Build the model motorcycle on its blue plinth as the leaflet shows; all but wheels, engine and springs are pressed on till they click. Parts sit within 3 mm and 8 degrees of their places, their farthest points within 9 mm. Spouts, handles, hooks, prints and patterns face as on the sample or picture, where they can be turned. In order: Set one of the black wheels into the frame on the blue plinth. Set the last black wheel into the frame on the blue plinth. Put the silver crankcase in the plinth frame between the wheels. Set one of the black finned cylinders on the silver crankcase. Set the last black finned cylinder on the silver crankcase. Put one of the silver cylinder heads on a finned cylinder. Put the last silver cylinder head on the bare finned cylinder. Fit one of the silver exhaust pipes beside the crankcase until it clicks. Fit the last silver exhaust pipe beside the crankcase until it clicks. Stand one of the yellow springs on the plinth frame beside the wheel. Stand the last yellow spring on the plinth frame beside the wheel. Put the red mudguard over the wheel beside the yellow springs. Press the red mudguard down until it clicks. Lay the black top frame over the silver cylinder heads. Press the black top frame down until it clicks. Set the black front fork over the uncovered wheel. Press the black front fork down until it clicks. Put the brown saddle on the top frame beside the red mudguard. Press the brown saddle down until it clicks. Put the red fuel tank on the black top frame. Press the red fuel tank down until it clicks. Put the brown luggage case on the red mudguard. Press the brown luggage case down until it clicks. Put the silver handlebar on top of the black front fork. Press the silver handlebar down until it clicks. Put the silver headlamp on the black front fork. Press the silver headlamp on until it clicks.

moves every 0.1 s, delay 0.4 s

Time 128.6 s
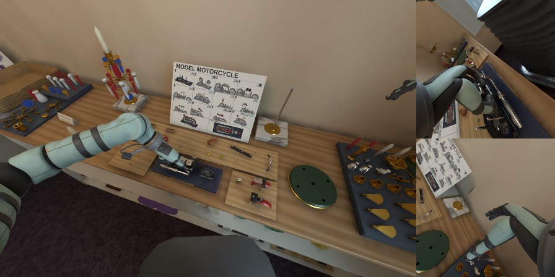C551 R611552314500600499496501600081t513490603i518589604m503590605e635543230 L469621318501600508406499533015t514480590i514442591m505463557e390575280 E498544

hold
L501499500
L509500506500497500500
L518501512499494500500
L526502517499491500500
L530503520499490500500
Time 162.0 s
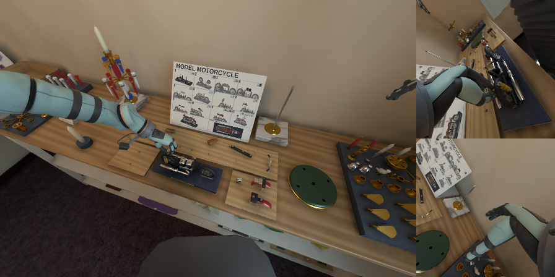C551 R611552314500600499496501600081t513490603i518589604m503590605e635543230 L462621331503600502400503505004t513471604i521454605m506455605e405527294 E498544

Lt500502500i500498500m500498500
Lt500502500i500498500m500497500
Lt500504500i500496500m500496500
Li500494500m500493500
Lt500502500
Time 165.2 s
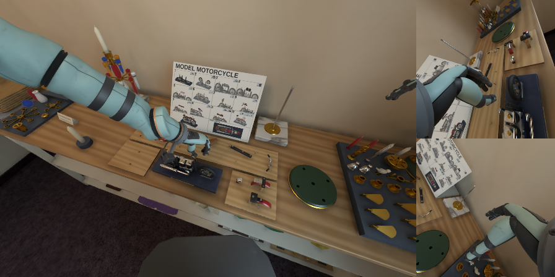C551 R611552314500600499496501600081t513490603i518589604m503590605e635543230 L493609322502600500408502462017t513475604i521446605m506446605e426510296 E498544

Lt499505502i499493502m499504497
Lt499517502i497481502m499514485
Lt500527500i496472500m499518469
Lt501529498i496473497m499511465
Lm500502477
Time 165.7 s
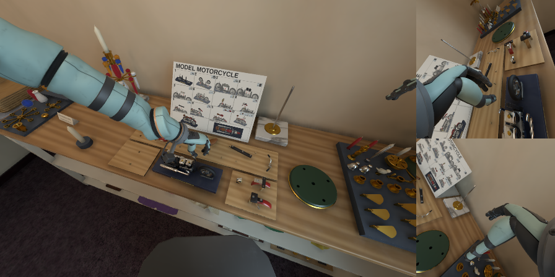C551 R611552314500600499496501600081t513490603i518589604m503590605e635543230 L493609322502600500407502462017t513476604i521446605m506446605e426510296 E498544

Lt500510498i496493498m501500490
Lm501500495
hold
hold
hold
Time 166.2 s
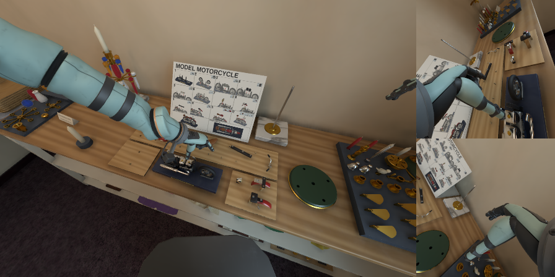C551 R611552314500600499496501600081t513490603i518589604m503590605e635543230 L493609322502600500407502462058t513508604i516412604m504463567e426510296 E498544

Le496504501
hold
Le493505501
hold
Le491507501
Le488513502
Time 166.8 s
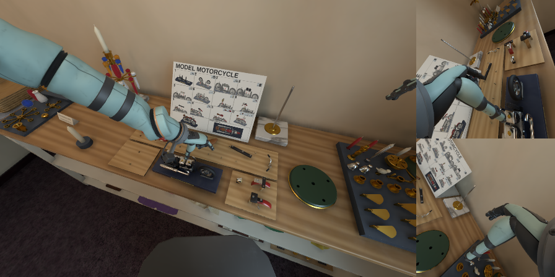C551 R611552314500600499496501600081t513490603i518589604m503590605e635543230 L493609322502600500407502462060t513510603i513411604m505463563e425511297 E498544

L506500496500498500500t500492501i500509501e486520504
L520503492499491500500t500486501i500514501
L533506489499485500500t500486501i500515501
L542507487499481499500t500489500i500513500
L548508485499478498500t500488500i500513500
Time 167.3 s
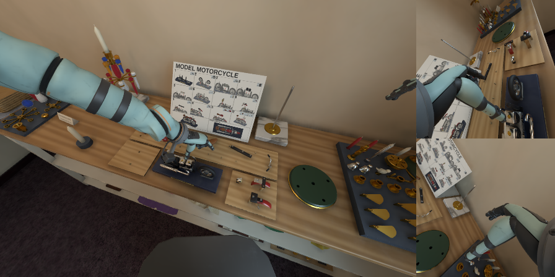C551 R611552314500600499496501600081t513490603i518589604m503590605e635543230 L493609322502600500408502462060t513510603i513411604m505463563e420515297 E498544

L550508484500477498500t500488500i500512500
L550508483500477499500t500490500i500505500e557522508
L550508483499477499500t500493500i500504500e563516502
L550508484500478498500t500497499i500506499m500500499e565515495
L549509484500478498500t500501500i500501500e566515488
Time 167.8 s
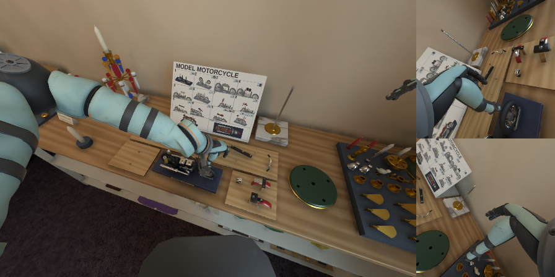C551 R611552314500600499496501600081t513490603i518589604m503590605e635543230 L512613317502600498422500437031t513492605i513433605m505463563e427534304 E498544

L544511484500480498500t500497499i500503499
L531515488500486499500t501487497i501511497m500500498
L516515494500492499500t500499500i500499500m500500501e521522491
L506508498i499496501m500500501
L500502499501499499500
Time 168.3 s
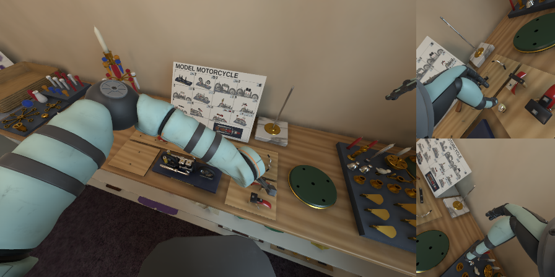C551 R611552314500600499496501600081t513490603i518589604m503590605e635543230 L539619309505600497456500410017t513482604i513442605m505464562e460544304 E498544

hold
hold
L500507500e498514499
L499516501e495527498
L498516501e496526497
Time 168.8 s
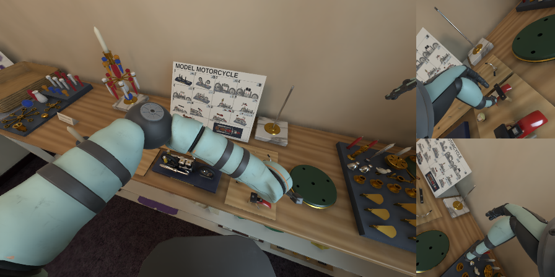C551 R610552314500600499496501600081t513490603i518589604m503590605e635543230 L548625306506600498470500405015t513480604i513442605m505464562e471551300 E498544

L498511500e498518497
L499506499e499510498
hold
hold
hold
